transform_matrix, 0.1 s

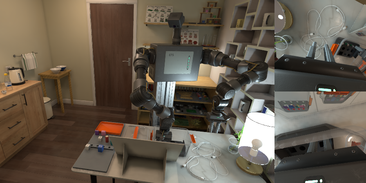R 347 -147 58, -1 -3 -100, -28 -96 4, 19. L 448 158 233, 8 -5 -100, -23 -97 3, 26. Base. Camera 1248 -516 838, -92 18 -36, 18 98 3
right matrix: 0.960 -0.280 -0.010 0.347 -0.280 -0.959 -0.035 -0.147 0.000 0.036 -0.999 0.058; gripper: 0.019
left matrix: 0.970 -0.228 0.081 0.448 -0.224 -0.973 -0.049 0.158 0.090 0.029 -0.996 0.233; gripper: 0.026
base: 0.000 0.000 0.000

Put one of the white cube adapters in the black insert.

right matrix: 0.960 -0.280 -0.009 0.347 -0.280 -0.959 -0.035 -0.147 0.001 0.036 -0.999 0.062
